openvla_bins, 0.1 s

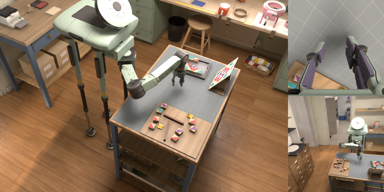R 233 -89 1917, -2 65 76, 98 -13 13, 44. Base. Camera 1455, 2 -66 -75

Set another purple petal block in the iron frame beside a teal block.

117 141 115 128 138 140 93 128 128 128
